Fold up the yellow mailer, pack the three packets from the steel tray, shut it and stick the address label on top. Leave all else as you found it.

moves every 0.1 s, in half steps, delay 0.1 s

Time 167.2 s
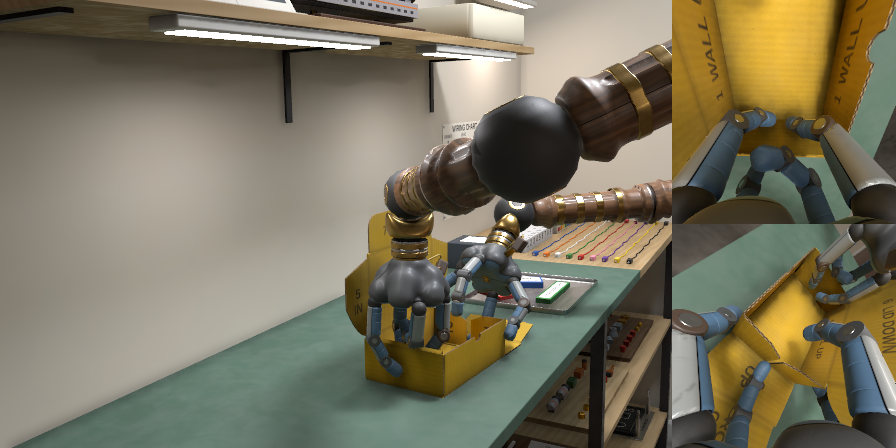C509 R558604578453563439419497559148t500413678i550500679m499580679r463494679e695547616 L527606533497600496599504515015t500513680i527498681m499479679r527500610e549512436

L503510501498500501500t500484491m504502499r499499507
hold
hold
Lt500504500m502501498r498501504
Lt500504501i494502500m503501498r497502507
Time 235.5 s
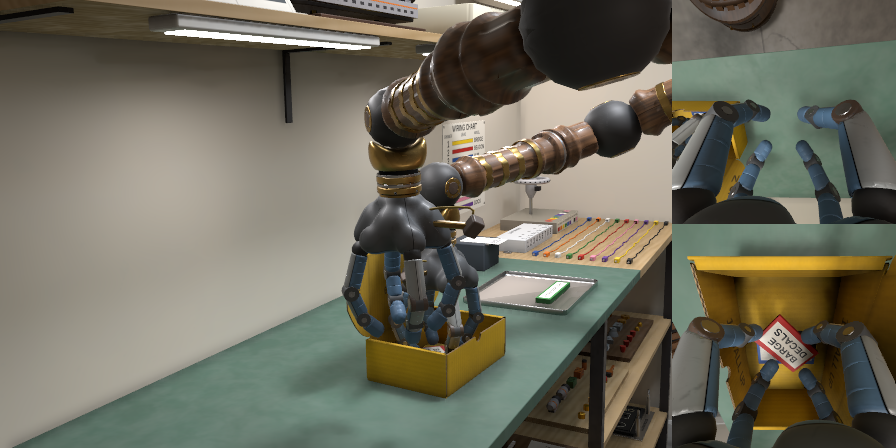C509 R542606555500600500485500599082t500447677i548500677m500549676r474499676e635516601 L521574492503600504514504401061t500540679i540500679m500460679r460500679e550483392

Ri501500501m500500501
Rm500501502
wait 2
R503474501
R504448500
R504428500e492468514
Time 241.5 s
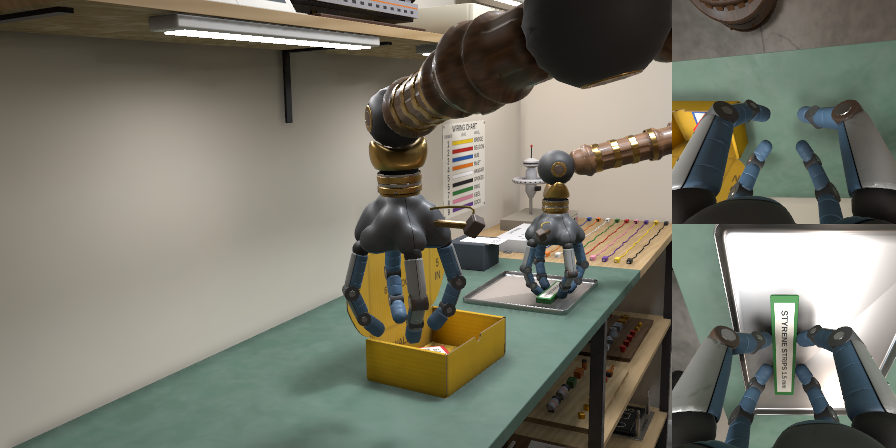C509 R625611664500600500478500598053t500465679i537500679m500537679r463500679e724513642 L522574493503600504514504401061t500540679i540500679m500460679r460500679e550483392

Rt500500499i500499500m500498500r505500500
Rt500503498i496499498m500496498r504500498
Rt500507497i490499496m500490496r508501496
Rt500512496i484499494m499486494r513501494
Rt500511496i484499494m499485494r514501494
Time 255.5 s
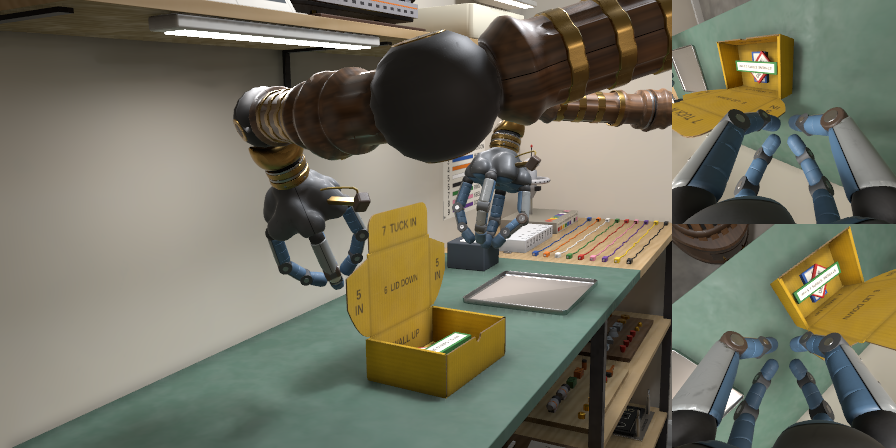C509 R569567603472591470408483535032t500474679i525500679m500525679r475500679e693506619 L497564525530587540521535409026t500524678i522500677m500478677r478500677e521498403

R459490522503452520500e451500495 Lt500502501i503500502m500496502r497500502
R459492522503454520500e447496495
R463492521503456520500
R481492512502474512500
R496496501501492504500
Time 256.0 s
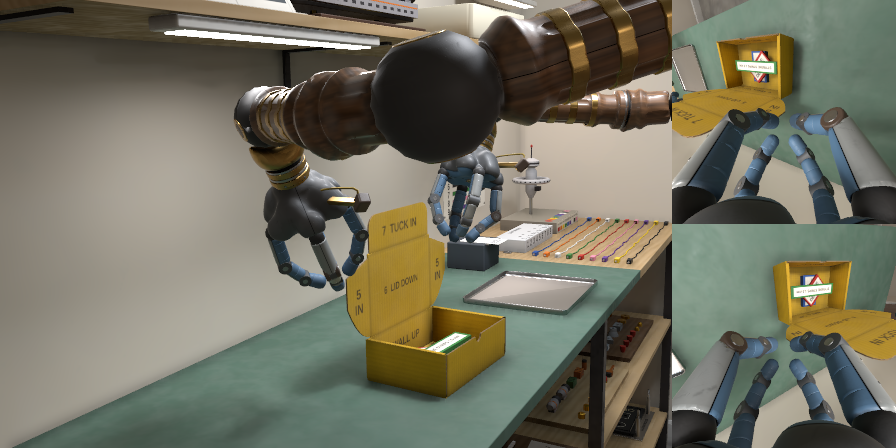C509 R558564609471586459406466494032t500474679i525500679m500525679r475500679e682506618 L496564525530587540521535409031t500525679i525500679m500475679r475500679e522498403

hold
hold
hold
hold
R501500497
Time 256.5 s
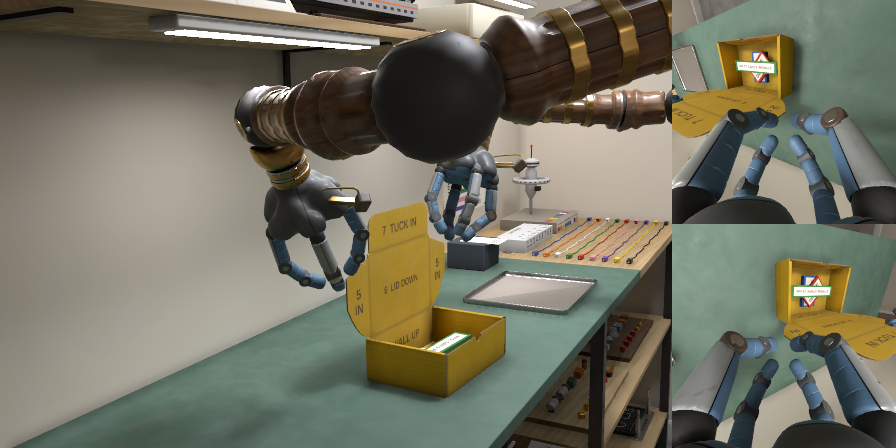C509 R558564609471586459407465493032t500474679i525500679m500525679r475500679e682506618 L497564525530587540521535409032t500526679i525500679m500474679r475500679e522498403

R499500496 L501498497
hold
hold
hold
R476512466 L524512536
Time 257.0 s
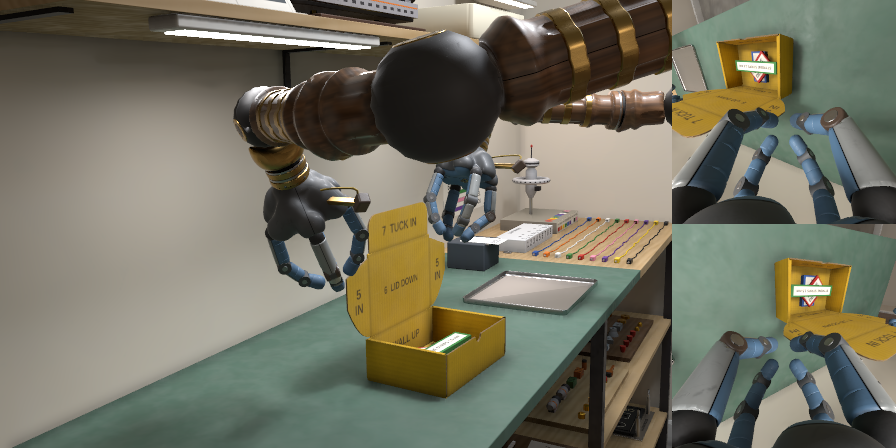C509 R557564608471587459407465493032t500474679i525500679m500525679r475500679e681506618 L496564525530587540521535409032t500526679i525500679m500474679r475500679e522498402

R454526441e451512484 L543526567
R462528452 L536528555
R483520479 L515518522
R498516488 L509514507
R500512489 L510512505
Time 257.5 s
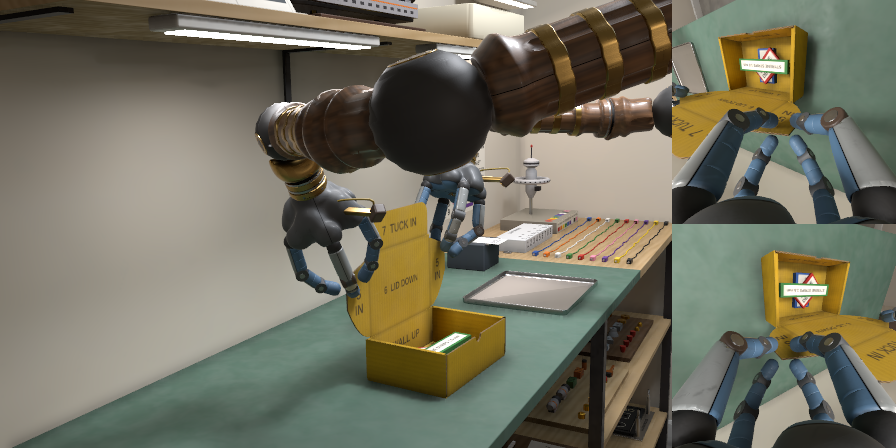C509 R550571599471587459406465493032t500474679i525500679m500525679r475500679e675509615 L503570536530587540521535409032t500526679i525500679m500474679r475500679e522501411

R500506494 L507508502
hold
hold
L502498499
hold
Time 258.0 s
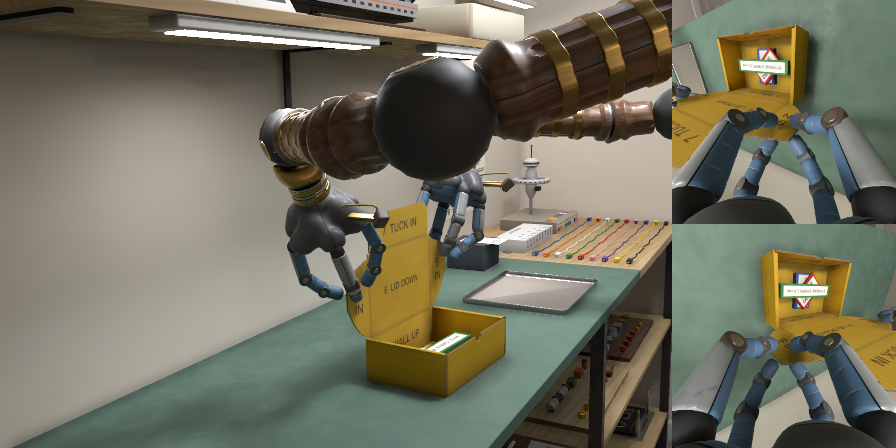C509 R549572599471587459407465493032t500474679i525500679m500525679r475500679e674510615 L504571536530587540521535409032t500526679i525500679m500474679r475500679e522502411

hold
R503496497
L503496497
hold
hold
L502498499
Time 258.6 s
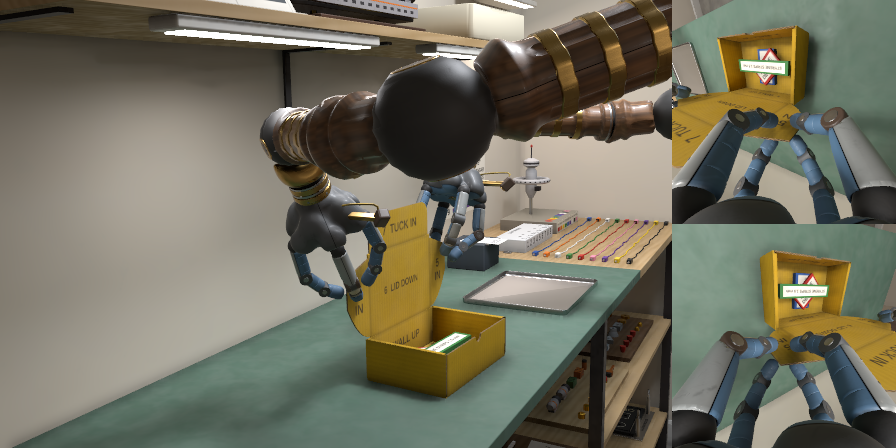C509 R550572598471587459407465493032t500474679i525500679m500525679r475500679e675510615 L504571536530587540521535409032t500526679i525500679m500474679r475500679e522502411

hold
Rt500505500i495500500m500495500r505500500 Lt500495500i495500500m500505500r505500500
hold
Rt500505500i495500500m500494500r506500500 Lt500495500i494500500m500506500r505500500
Rt500505500i494500500m500494500r506500500 Lt500495500i494500500m500506500r506500500
Rt500505500i495500500m500494500r506500500 Lt500495500i494500500m500506500r505500500
Rt500505500i494500500m500494500r506500500 Lt500495500i494500499m500506499r506500499
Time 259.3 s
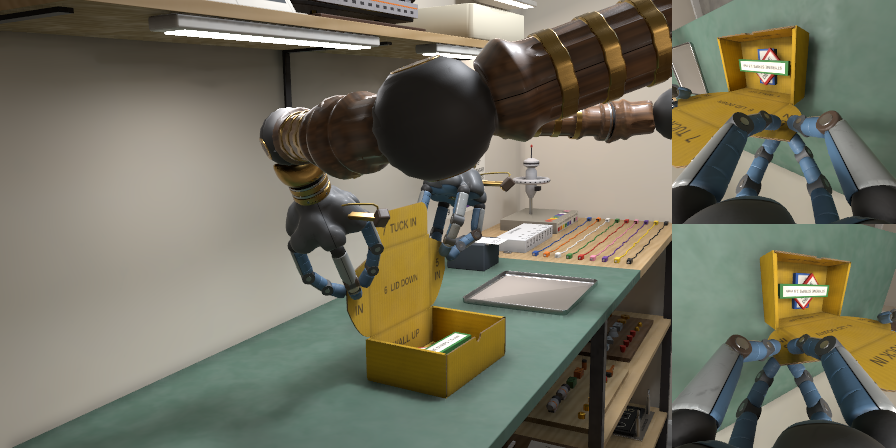C509 R550572598471587459407465493018t500481679i519500679m500518679r481500679e675510615 L504571536530587540521535409018t500518679i518500680m500481680r481500679e522502411

Rt500505500i494500499m500494499r506500499 Lt500495500i494500499m500507499r506500499
Rt500505500i494500499m500494499r506500499 Lt500495500i494500500m500506500r505500500
Rt500501499i498500499m500498499r502500499 Lt500499499i498500499m500501499r501500499
Rt500503498i495500497m500494497r506500497 Lt500497497i494499496m500505496r505500496
Rt500506496i490500495m500489494r510500494 Lt500494496i490499493m500510493r510500494
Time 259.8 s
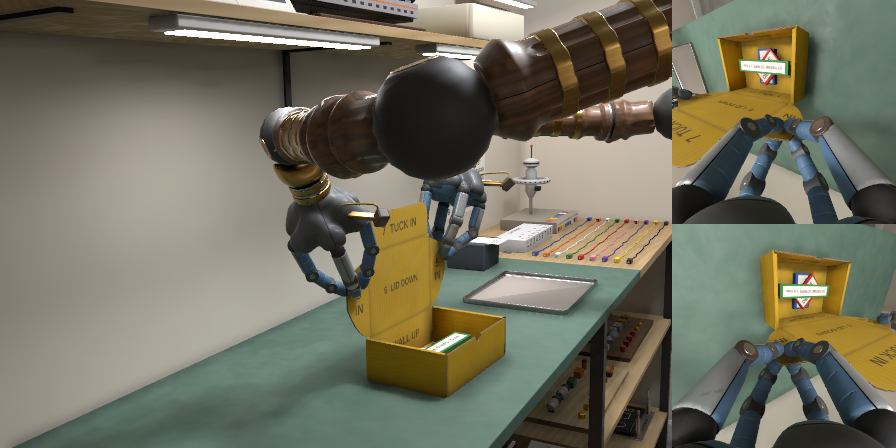C509 R550572598471587459407465493009t500486679i514500679m500514680r486500680e674510615 L504571536530587540521535409009t500514679i514501680m500486680r486500679e522502411

Rt500508495i488501493m500487492r513500492 Lt500492496i488499493m500512493r512500494
Lm501511494r511501494
Rr511499494
Rm501489494
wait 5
R507496495500510500500 L507498495500492500500
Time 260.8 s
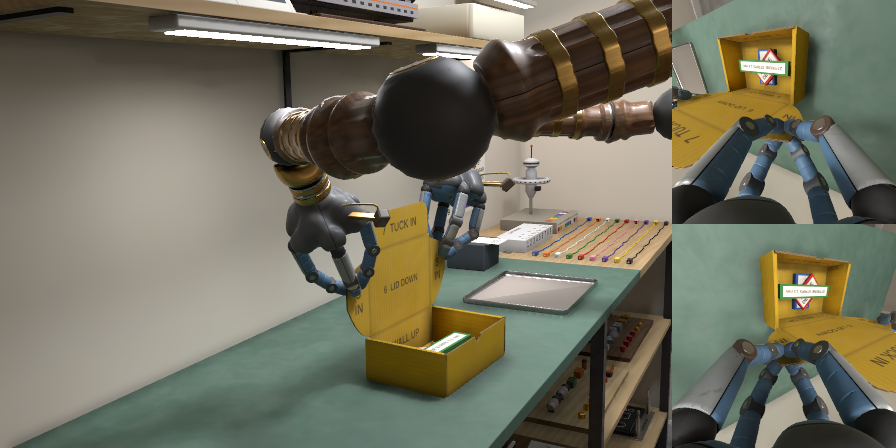C509 R549572598471586459407465493006t500487678i512499678m500512679r488500678e675510615 L504571536530587540521535409006t500512678i512500678m500487678r487499678e522502411

R513498489501524502500 L514498492501478502500e501500476
R518498485501534502500 L522498490503466501500e504500460
R518496480501536502500 L525496486503464501500m502510494r510503494
R518498480501536502500i490503495r511498494 L524498489503464501500
R516500481499536503500e535518497 L522500491503462501500
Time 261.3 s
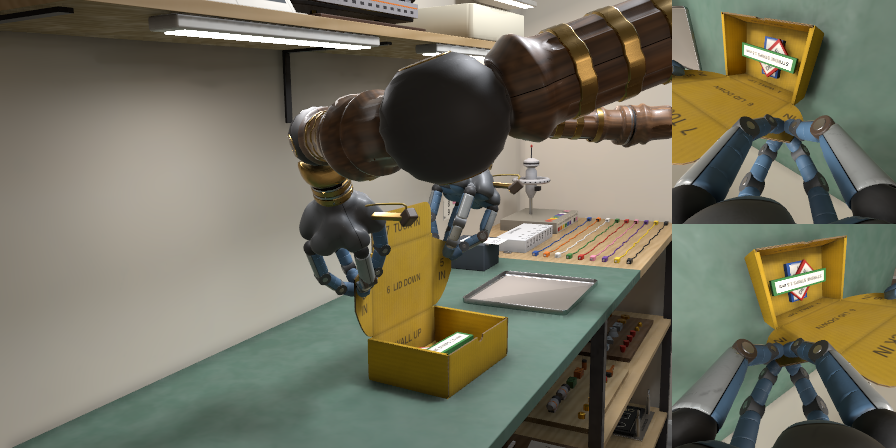C509 R553571595459586471409464520005t500487678i512498678m500511678r487500679e687514615 L508571534516586548546536419005t500512678i512501678m500488678r487500678e524503399

R513502482497536503500e530518495 L523500493504464499500i489497493m502509495
R510500481494534502500e522522491 L522500496504466494500
R509500477492532501500t500506497i490505494r512497493e515524490 L523500498503468492500
R507500478492532501500 L523500500503468492500
R507502478492532501500 L524500501503468492500i490496494
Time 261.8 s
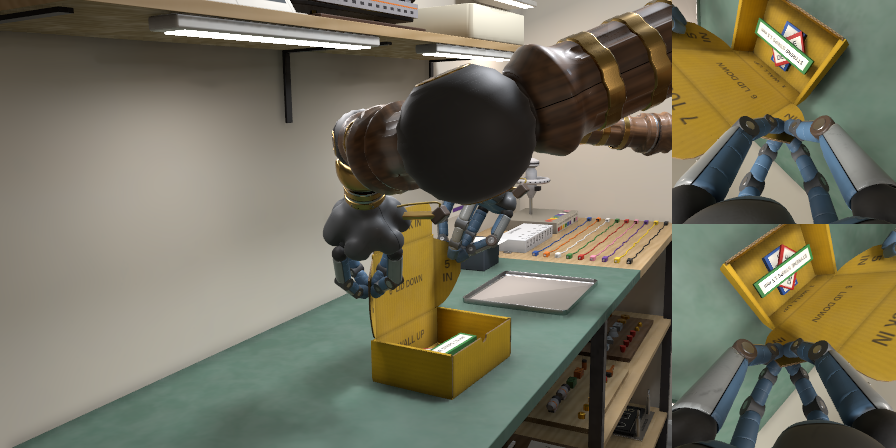C509 R555572591450585482421464550004t500488678i512499678m500511678r487500679e695520613 L512571533503585553571536439005t500512678i512501678m500488678r487500678e526506392

R508502476492532501500 L524502501503468492500
R506502476493532503500 L524502501506470493500e513526495
R503504480493530505500 L522502502506472493500
R503504480491528505500 L520504503506472493500
R503504480491526505500e505536479 L519504505509472495500m503509495r510504495
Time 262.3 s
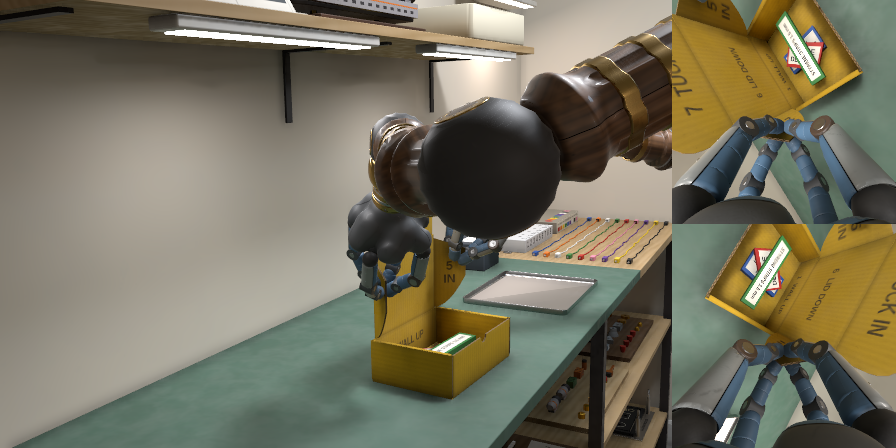C509 R557572587443582491441467574005t500488678i512499678m499512678r488500678e699529607 L517572533492583556588532464005t500512678i512501678m499488678r487500677e531514389

R501504480491526505500i490505494m502490494r512496493e502534478 L520504507509472495500
R501504480491528505500e500538472 L520504507507472495500
R499504481493528505500 L519504505507472495500
R499504481494528507500 L519506505509474496500
R497504480495526508500 L518506508511474496500e531550509
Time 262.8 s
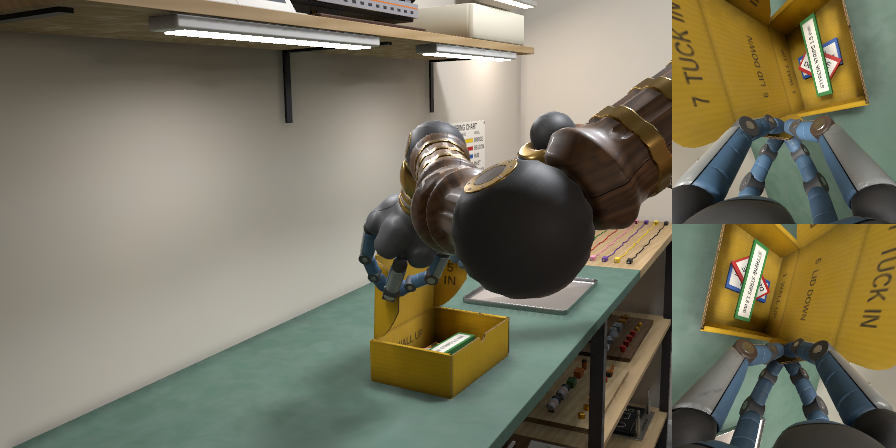C509 R556573582438579502464470589005t500487678i512499678m499512678r487501678e700540600 L521572534480579558595530491005t500512678i512501678m499488678r487499678e538527389

R498506479495526510500 L518506508511474496500e531550514
R497506482494526511500 L519506510510474498500i489495494m504509495r510506494e534554517
R497506480493526509500i490506494m503490494r512494493 L519506510510474498500e538554520
R503510480498520511500 L519510505511480502500e543552507
R512518480509508518500 L522518496516490513500e551550483
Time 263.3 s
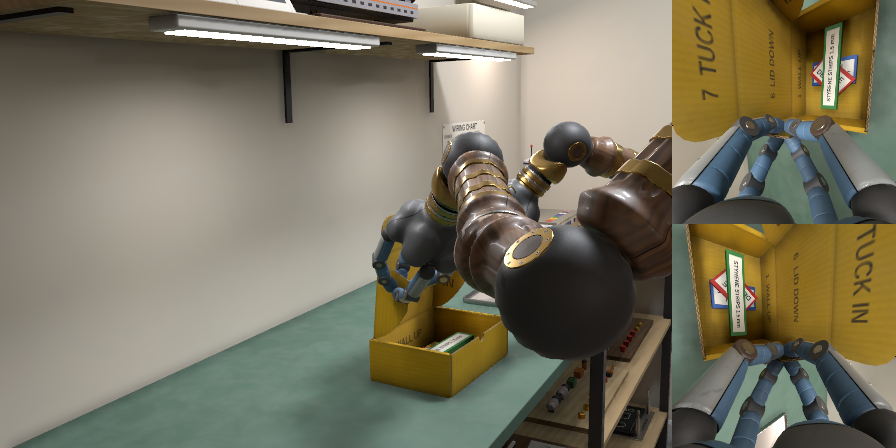C509 R556574579433573514489472595006t500487678i513499678m499512678r487501678e701552588 L524573536467573559594528518006t500513678i513501678m499488678r487499678e547540391

R517524483515502522500 L524524489516498520500e559548465
R517526483515500522500 L523526487517502521500e563544463
R517526483517498521500 L521528488517502521500
R515526484517498521500 L520528490517502521500
R516530485517498523500t499507496i490507494m504490495r512492493 L518532491517502523500
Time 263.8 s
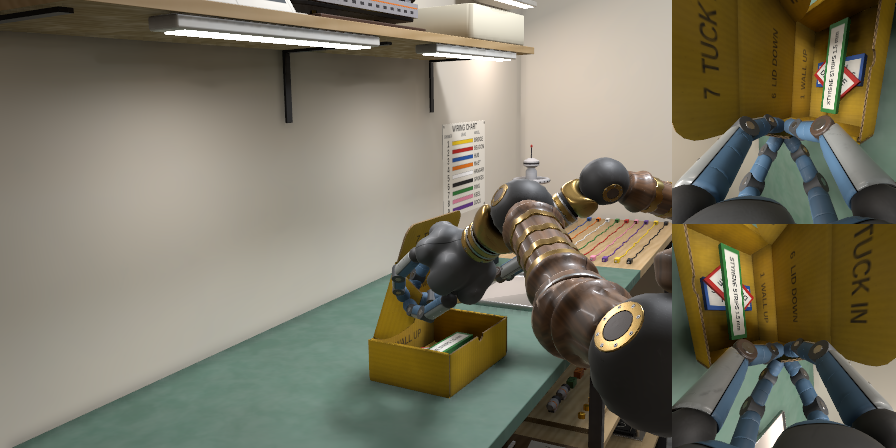C509 R560579575420555525499456590006t500487678i513499678m499512678r487501678e717561573 L529578533453555569587543525006t500513678i513501679m499488678r487499678e565552381

R516536485519496527500 L517538489519502527500i489494493m505509495r510508494
R516538485521496528500e559514447 L519540488520504529500
R518540485523496527500e551512448 L519542488520504529500e586534473
R513534484517494521500e535510457 L516536492515504522500e563522485
R506518489508496510500e516504479 L509520496506504510500i488493493r510508495e528510494
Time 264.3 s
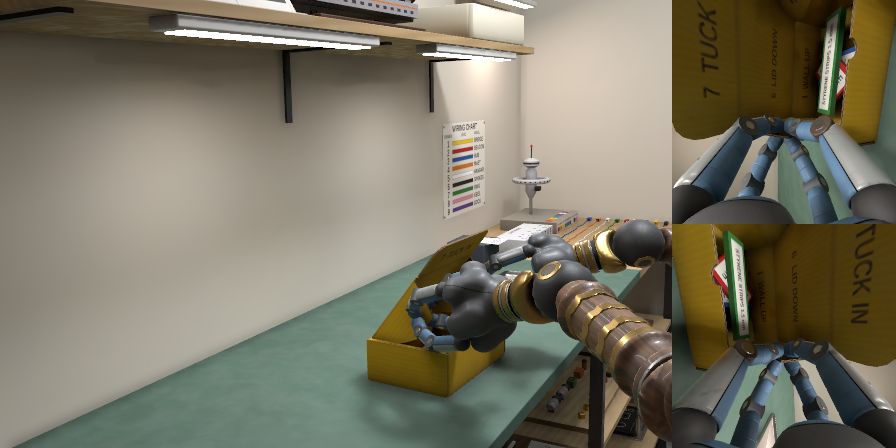C509 R564586573410528532510441580006t500487678i513499678m499512678r487501678e732566558 L533585530443528577574559533006t500513678i513501678m500488678r487498678e588562372

L504510500e504502500
Le496500501
R499504496500496500500
Rt499507496m506490494
hold
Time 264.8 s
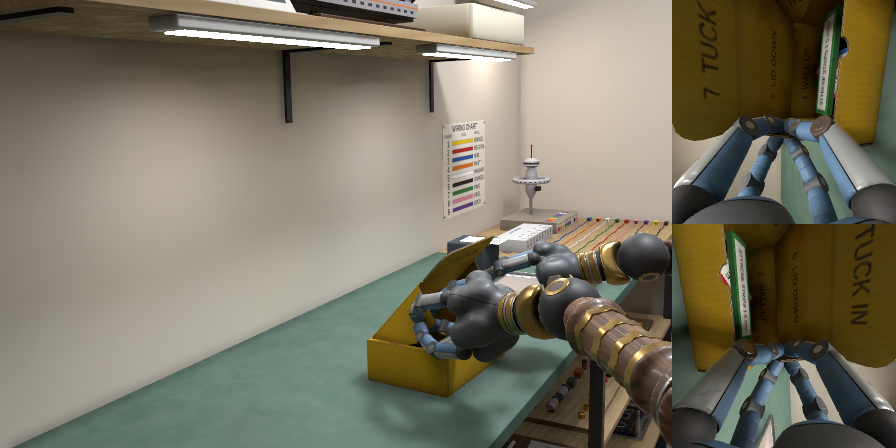C509 R564587573409526532510440580006t500487678i513499678m499512678r487501678e732566557 L533586530443527578573559533006t500513678i513501678m500487678r487498678e589562372

R500502496t499504498i495504497m503495497r506496497
Rt500499500i499500500m500499500r500499500e498490522
R503502497501496497500i501500500m500501500r499500500 Lm506509495
R504502499501494497500t500498500i502500500m500502500r498500500e499484532
Rt500498500i503500500m501502500r498500500e499484532
R503502501502496499500t500497500i503500500m501503500r497499500e497484531 L503504501
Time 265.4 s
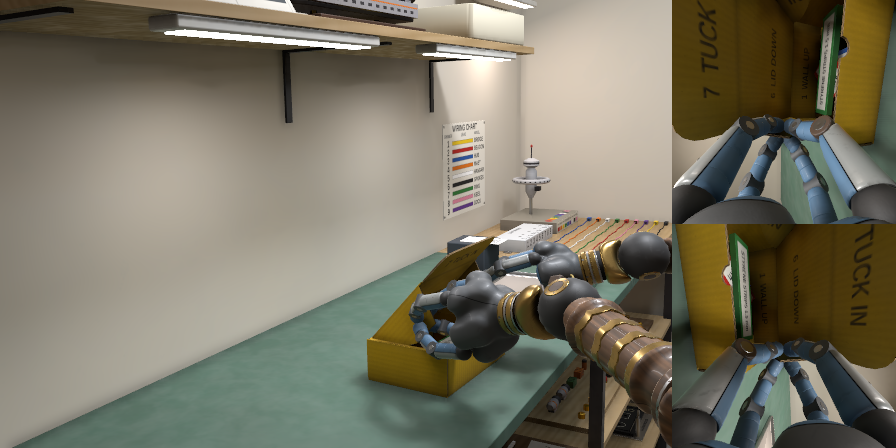C509 R565587572409527530508440580010t500485679i514499679m498514678r485502679e732563563 L533586530443527578574559533006t500513678i513501678m500487678r487498678e589562372

Rt500492500i509501500m502510500r491499500e498486529
R503500501502498499500m502511500r490498499
R509494496500498496500m502511500r491498499e499482532
R520482490497498493500m501504500r495498500e503470546
R535470485492500490500m500500501r500500501
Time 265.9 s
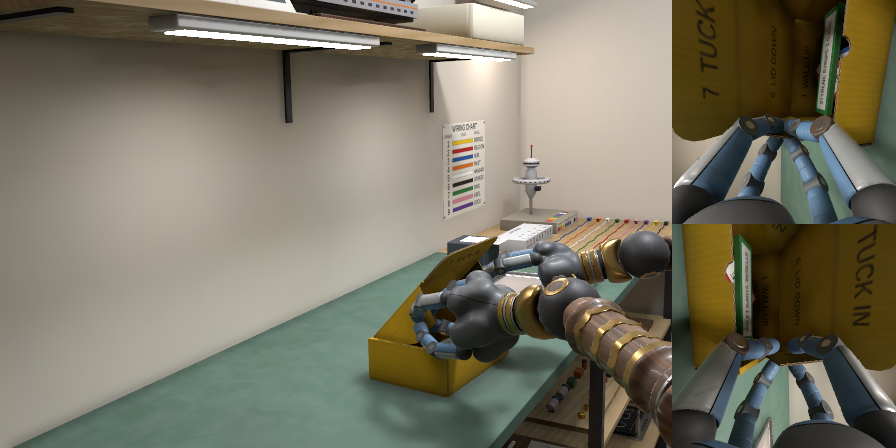C509 R565587572408529528505439579028t500477679i522499678m500525678r476500678e733559569 L533586530444527578574559533005t500512678i513501678m500488678r488498678e589562372

R551460483491500488500m500498501r502500501
R557464498495500491500
R552480525
R548492542m500499500
R546496547
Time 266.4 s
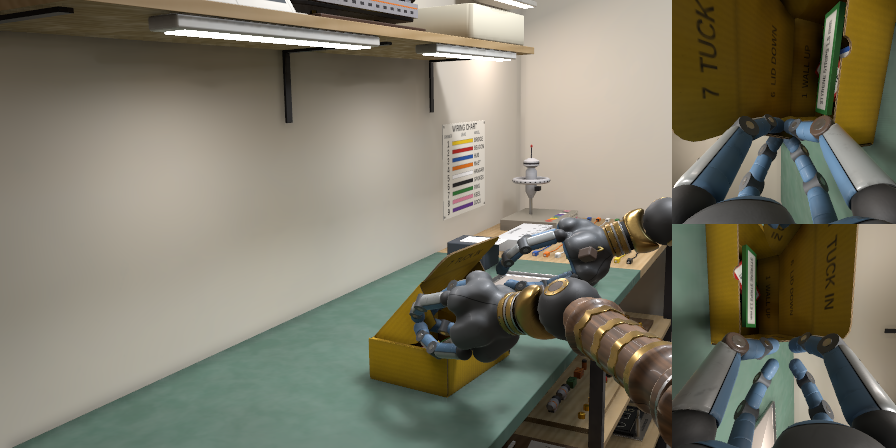C509 R579579574411537527501443582029t500476679i523499679m500524679r476500679e744547580 L533586530444527578574559532005t500512678i513501678m500488678r488498678e589562372

R533486526495496498500
R510470492486488492500e496434572
R492460469483484489500e468424591
R487456460480482488500e462430579 L499504498500500500500
R489456459480482488500e461428573
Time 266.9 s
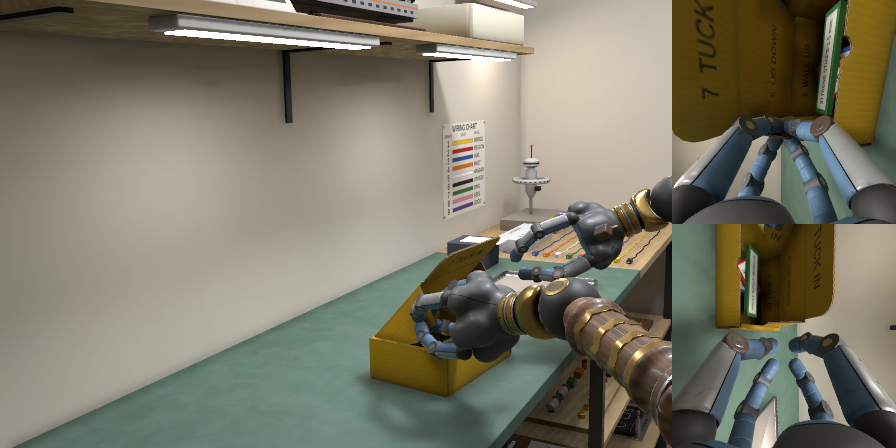C509 R583573574411544514490452587028t500476679i523500679m500524679r476500679e744530596 L533586530444527578574559532005t500512678i513501678m501488678r488498678e589562372

R489456459481482490500e456418575
R489456459479482491500 Lt500493496m505508496
R489458459479482489500
R484458463480482488500
R473456469479480489500
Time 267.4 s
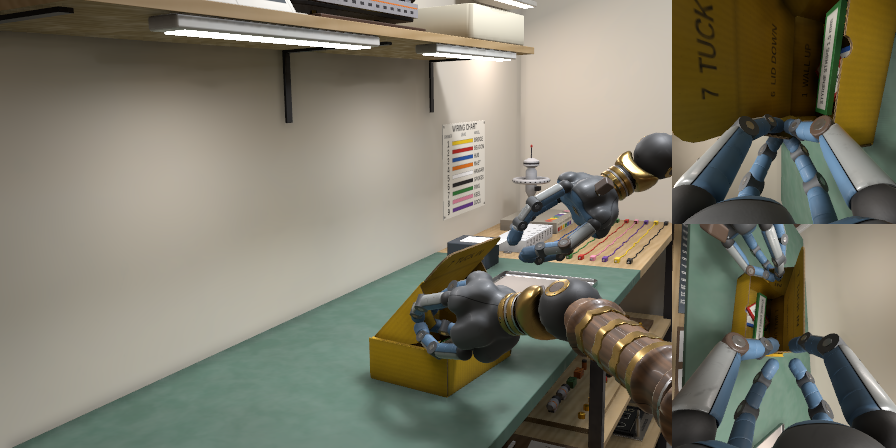C509 R580561562416554490471472592028t500476679i523500679m500524679r476500679e730506615 L533586530443527578573560533005t500512678i513501678m501488678r488498678e590563372

R468454474479480489500
R467454474479480489500
R472464478485484493500
R488482490
R499496498498498501500 L501502497
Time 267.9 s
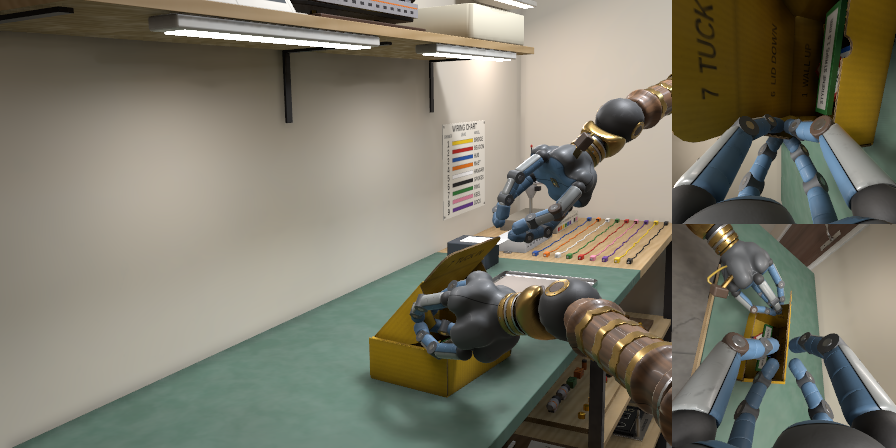C509 R572551555425558468455491589028t500476679i523500679m500524679r476500679e712478625 L533586530443527578573559533005t500512678i513501678m501488678r488498678e590563372

R504498499
R502500499500500500500
hold
R489508494499504498500t500499500i501500500m500501500r499500500
R470526484499510498500
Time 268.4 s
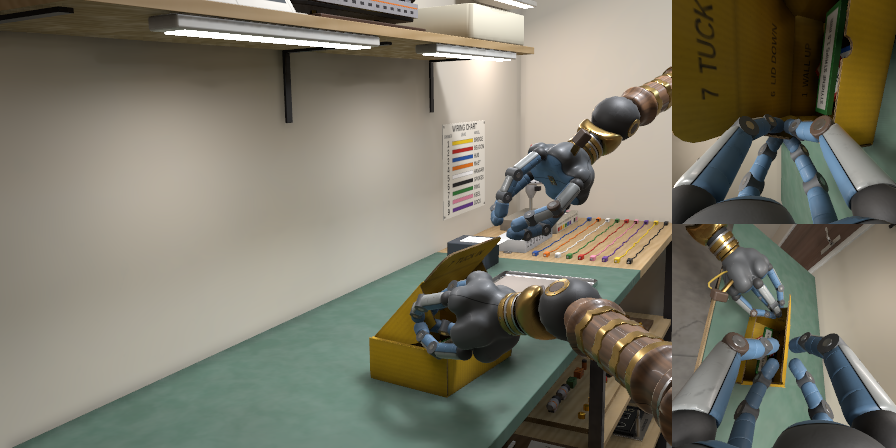C509 R572551555425557468455492589028t500476679i523500679m500524679r476500679e712479625 L533586530443527578573560533005t500512678i513501678m501488678r488498678e590562372

R461534481499510498500
R463528488
R469522492
R471522492500500500500
R478516493
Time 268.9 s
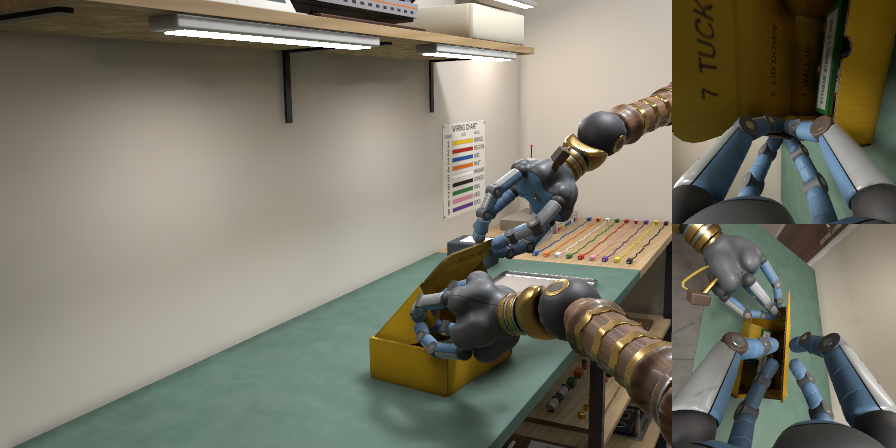C509 R563559552424558471460493591030t500475679i524500679m500525679r475500679e703494623 L533586530443527578573559533005t500512678i513501678m501488678r488498678e590562372

R492506497
hold
hold
hold
Rt500504500i496500500m500494500r505500500
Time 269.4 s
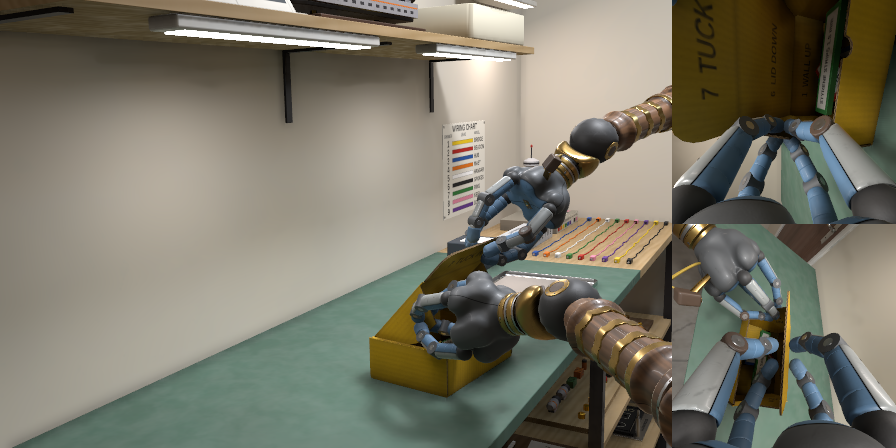C509 R561561552424558471460493591030t500475679i524500679m500525679r475500679e702495623 L533586530443527578573560533005t500512678i513501678m501488678r488498678e590562372

R499500498
Rt500505500i495500500m500494499r505500500
Rt500505500i495500500m500494499r505500500
Rt500504500i495500500m500494500r505500500
Rt500505500i495500500r505500500
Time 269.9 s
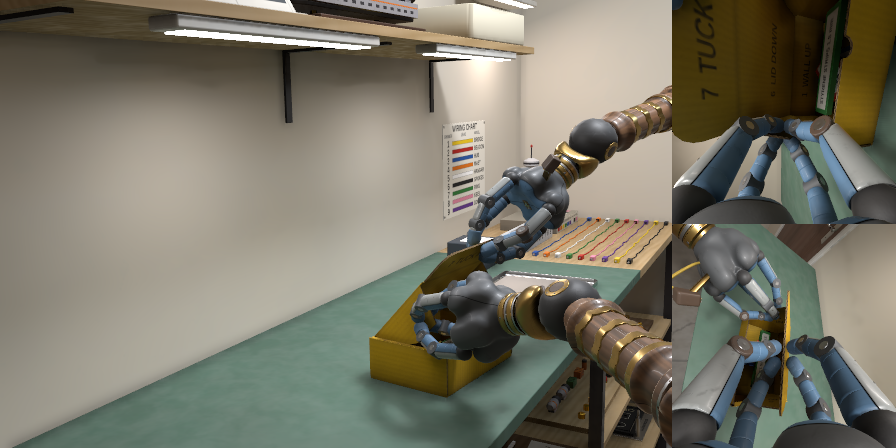C509 R560561552424558471460493591014t500483679i518500679m500516679r482500679e702495623 L533586530443527578573559533005t500512678i513501678m501488678r488498678e590562372

Rt500505500i495500500m500495500r506500500
Rt500505500i495500500m500499499r506500500
Rt500500499i499500500r506500500
Rt500503498i495500497m500493497r505500497
Rt500508495i487500492m500485493r512501492
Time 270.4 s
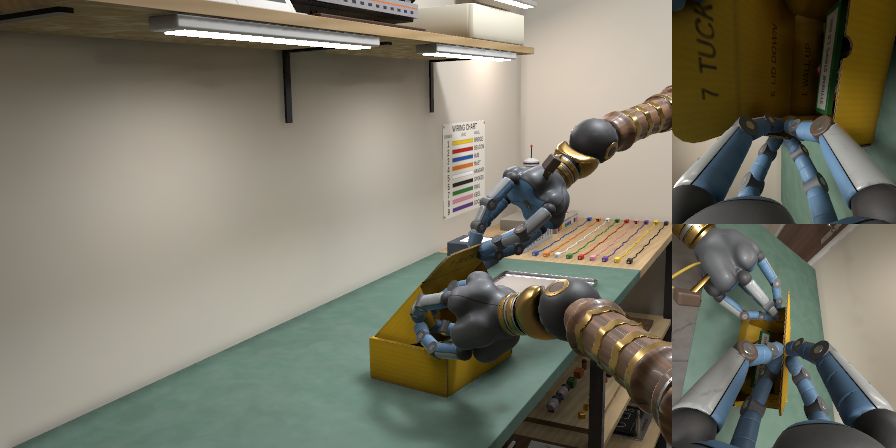C509 R560561552424558471460493591009t500486679i515500680m501514679r487499680e702495623 L533586530443527578573560533005t500512678i513501678m501488678r488498678e590562372

R501498497t500514492i480500487m499479488r518501487 Lt500493495m504507496r509508495
Rt500514492i479500487m499479487r520501487
Ri481499488
Rm499481488
Rr519502488
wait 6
Ri482498488r519502487 L501502497498502501500t500496498i494496496m502504498r504504497
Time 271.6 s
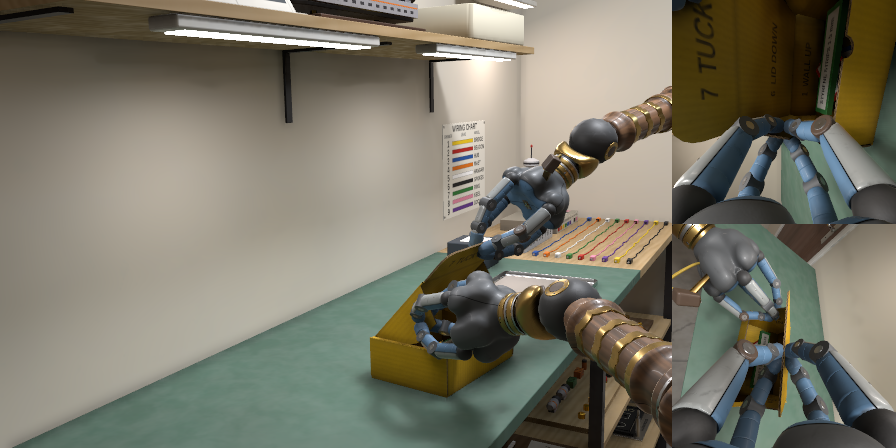C509 R560561552424558471460493591004t500488678i512500678m501511678r489499678e702496623 L533586530443527578573559533005t500512678i513501678m501488678r488499678e589562372

L503502497498504501500t500499500i499500500m500501500r501500500
L503502497498506501500t500501500i501500500m500499500r499500500
L504502499t500502500i502500500m500498500r498500500
Ri482497489m498481488 L504500499498504501500t500502499i502500499m500498499r497501499
L504500499498506501500t500503500i503500500m500498500r497501500
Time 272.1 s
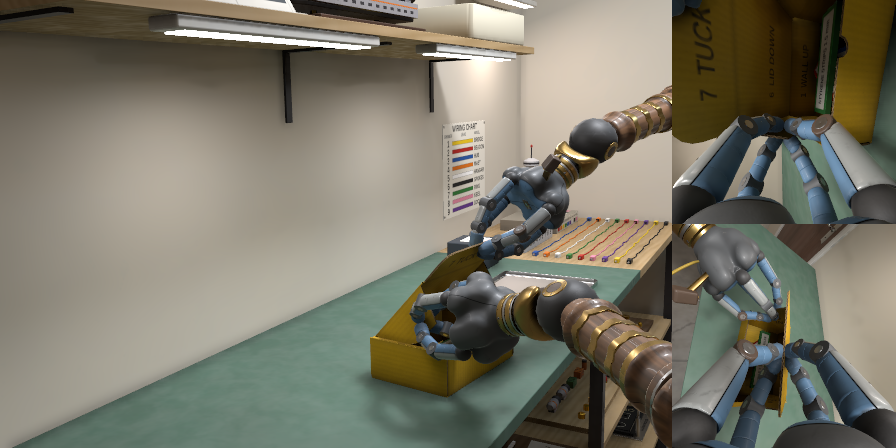C509 R560561552424558471460493591004t500488678i512500678m501511678r489499678e702495623 L534587530446528579574561529011t500515678i515501678m500485678r485498678e587561371

L504500499t500506500i507499500m500493499r492502500
L506496498498504501500t500506501m500492500r492502501
L514486491497504497500m500494500r495501501
L522474479495502491500t500502501m500498501
L528464461491500488500e454458468
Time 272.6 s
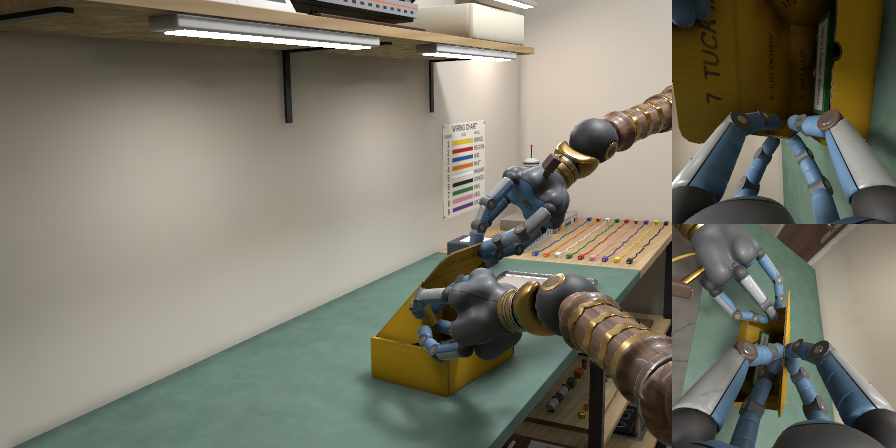C509 R560561552424558471460493591004t500488678i512500678m501511678r489499678e702495623 L537584528450532580577559525025t500521679i522500678m500477678r478500678e581556368

Ri482496489r519503487 L528462449492500490500e458452458
L505474445494500496500e476454454
L478486442497500499500
L467494442
L467496446500500496500
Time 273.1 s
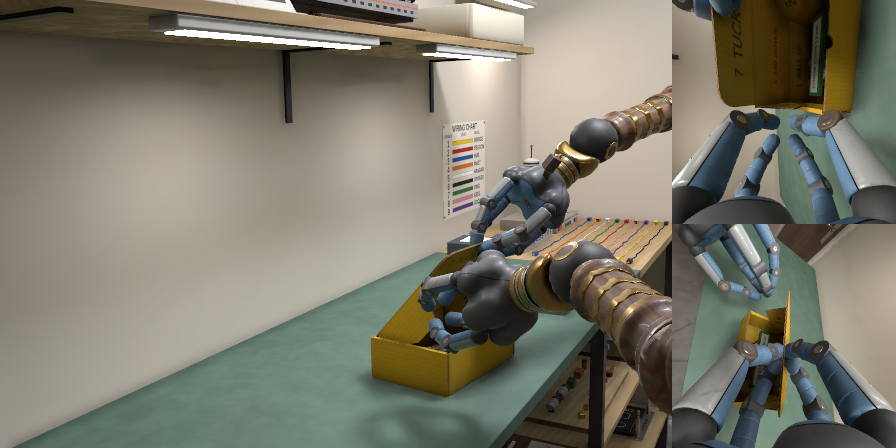C509 R560561552424558471460493591004t500488678i512500678m501511678r489499678e702495623 L536579513451538579579557522025t500522679i522500678m500478678r478500679e576544354

L470496471497494480500
L471496498492488462500e415450519
L473496513488488453500e398444537
L473496514488488453500e404442541
L475496512488486453500
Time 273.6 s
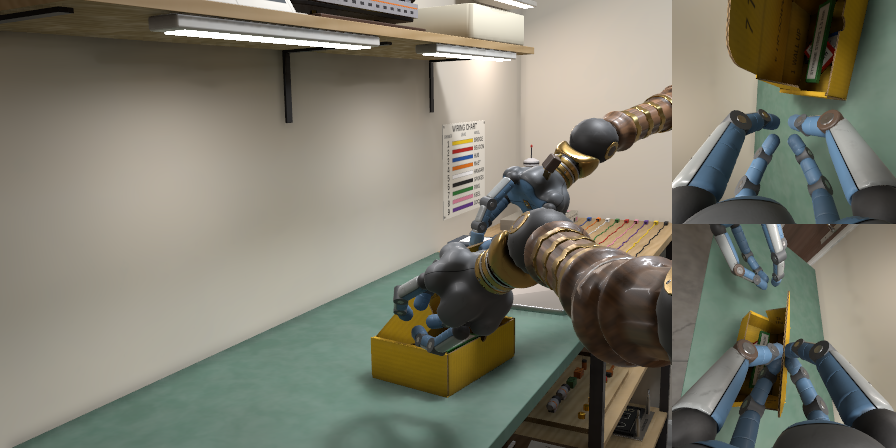C509 R560560552424558471460493591004t500488678i512500678m501511678r489499678e702495623 L529579511459555573591533526025t500522679i522500678m500478678r478500679e562533355

L475494512490486452500
L475496512490488452500
Ri482495489m497482489r519504488 L475496512488488453500e429430544
L472496511488488453500e436432546
L472496511490488452500e448444543
